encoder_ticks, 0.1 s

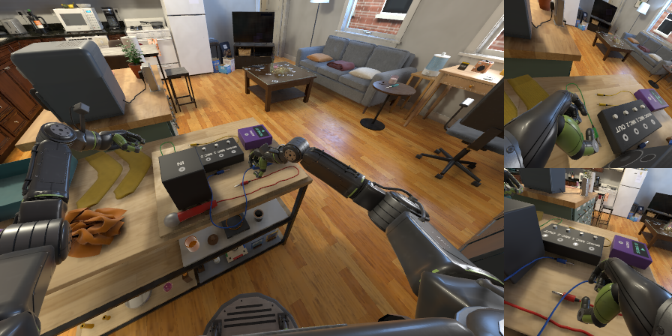R joints 55 31 -58 87 62 -52 35, 570 -45 79, -11 43 -89, 95 31 4, 16, tips 17 24 107, 17 67 108, 6 44 74, -10 40 66, -21 39 60. L joints 54 37 -9 52 72 -76 21, 645 363 172, 5 -79 -61, -95 -23 21, 15, tips 17 -25 106, 17 -66 107, 7 -44 74, -10 -40 65, -21 -39 59. Torso joints 406. Base. Camera 104 -5 577, 70 -6 -72, -8 -100 0
2669,2401,1389,3037,2748,1451,2444,16,17,24,107,17,67,108,6,44,74,-10,40,66,-21,39,60,2667,2472,1943,2638,2868,1182,2289,15,17,-25,106,17,-66,107,7,-44,74,-10,-40,65,-21,-39,59,406,0,0,2048

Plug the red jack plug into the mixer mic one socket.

2690,2375,1367,2991,2773,1432,2377,12,17,29,105,18,60,105,6,44,73,-10,40,65,-21,39,59,2666,2473,1944,2640,2867,1183,2291,17,17,-25,107,17,-69,107,6,-43,73,-10,-40,66,-21,-39,59,406,0,0,2048
